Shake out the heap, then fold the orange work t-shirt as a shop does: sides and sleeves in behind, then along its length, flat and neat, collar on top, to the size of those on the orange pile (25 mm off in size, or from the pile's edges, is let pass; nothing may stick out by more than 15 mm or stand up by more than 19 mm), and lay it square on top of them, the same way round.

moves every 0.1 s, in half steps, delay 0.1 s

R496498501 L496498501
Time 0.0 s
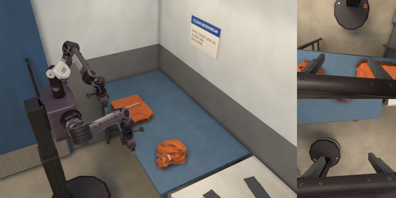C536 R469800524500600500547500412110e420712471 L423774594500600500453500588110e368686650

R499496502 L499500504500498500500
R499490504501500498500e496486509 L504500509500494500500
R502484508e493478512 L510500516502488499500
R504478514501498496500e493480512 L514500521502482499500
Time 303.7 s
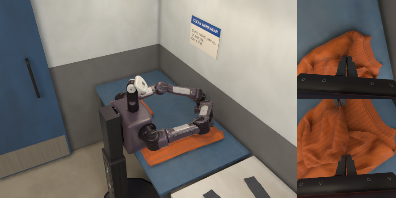C536 R606848620501598518600500492003e577761540 L608850653516597483598482488003e520765649

R510480514501486496500 L498482517499480496500
R509484510501490498500 L497486513499486496500
R506490507500492500500 L496490507499490496500
hold
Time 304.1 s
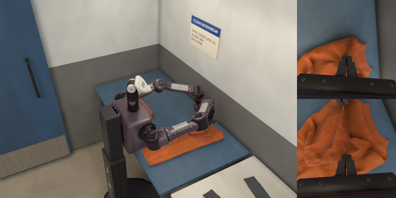C536 R609843624501598518600498505003e575760545 L609846658522596485597478506003e517763655

L496498501
hold
hold
R498498499
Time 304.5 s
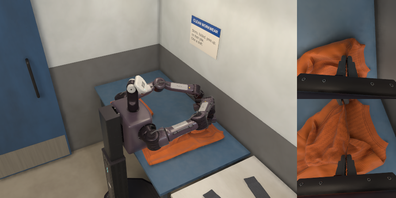C536 R610843624500598518600499507003e575759546 L609845659524596485597478508003e517763656

hold
hold
L495500497
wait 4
R501502498 L499502498499498498500
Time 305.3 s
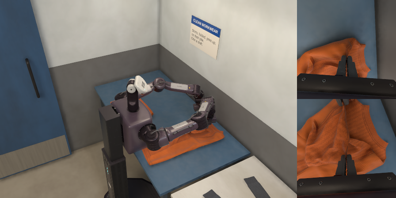C536 R610843624500598518600499507003e575759546 L609846659523596485597478508003e517763656

R505508497 L506506498501496496500
R509514494 L510512497501496496500
R513518493499498498500 L514516496500494494500
R516520492 L517522495502492491500
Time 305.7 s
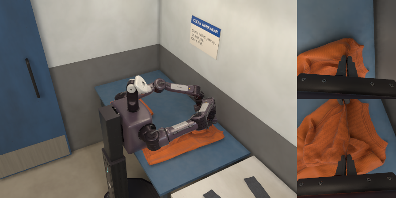C536 R612845624500598518600499507003e575761547 L611848658526595486596475511003e517765655

R516524492 L520524497502492491500
R513528493 L515526494500496494500
R508532492 L508530492
R506528490 L502528493
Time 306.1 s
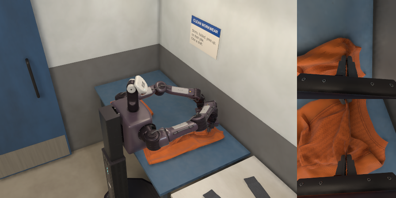C536 R615851622500598517600498508003e575764548 L616854658532594488594470515003e519770653

R502524491 L500522492
R500518494 L498516494
R498512494 L497512497
R499504496
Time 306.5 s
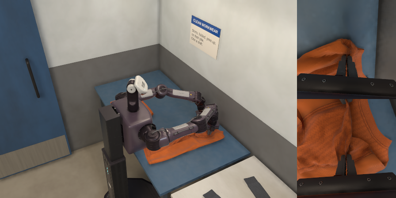C536 R616857621501598518600498508003e575767548 L617859656532594488594470514003e520774650

hold
hold
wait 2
R498500499500500500515
hold
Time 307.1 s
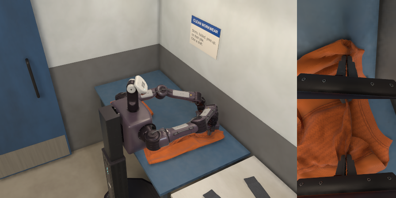C536 R617857621501598518600498508003e575768548 L617859656532594488594470514003e521775649

hold
hold
hold
hold
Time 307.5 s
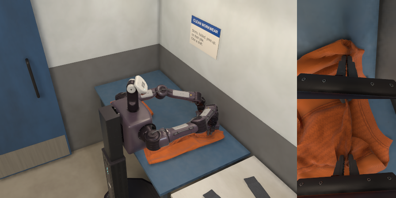C536 R617857621500598518600498508011e575768548 L617859656532594488594470514003e521775649

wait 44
R498498499
R500498500
R502498499
R504498499
